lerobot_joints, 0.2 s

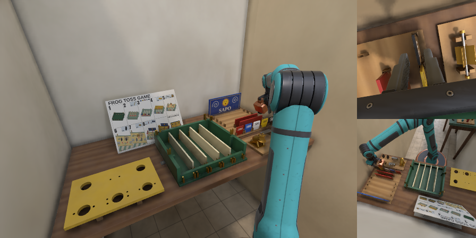R joints 47 15 89 -13 64 -131, 565 -606 898, 0 -29 -96, -100 2 0, 24. Base. Camera -72 333 1354, 83 -36 -43, -43 -90 -6
{"j1.pos": 46.9, "j2.pos": 14.6, "j3.pos": 89.4, "j4.pos": -12.9, "j5.pos": 63.9, "j6.pos": -131.2, "grip.pos": 22, "forward.pos": 0.0, "left.pos": 0.0, "turn_left.pos": 0.0}

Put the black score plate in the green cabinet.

{"j1.pos": 46.9, "j2.pos": 14.7, "j3.pos": 90.2, "j4.pos": -13.0, "j5.pos": 63.1, "j6.pos": -131.0, "grip.pos": 22, "forward.pos": 0.0, "left.pos": -0.1, "turn_left.pos": 0.0}
